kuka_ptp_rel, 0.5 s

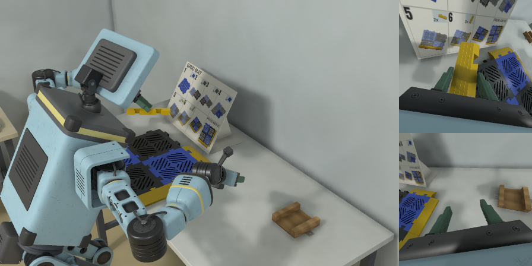R joints 114 102 -79 134 -95 38 11, 466 -373 989, 74 35 -57, 43 -90 0, 66. L joints 119 86 -91 112 -69 43 -13, 521 360 925, 51 -54 -67, -56 -80 22, 54. Torso joints 351. Base. Camera -352 -1472 1978, 46 73 -51, 84 -54 -3

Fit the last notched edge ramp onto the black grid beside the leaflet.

R: PTP_REL {A1 -0.17, A2 -0.03, A3 -0.22, A4 0.01, A5 -0.29, A6 -0.21, A7 0.10}
L: PTP_REL {A1 1.69, A2 -13.65, A3 -1.84, A4 -11.25, A5 13.41, A6 8.35, A7 -20.33}
L: GRIP(48.0)
SET_torso({t1 1.5})
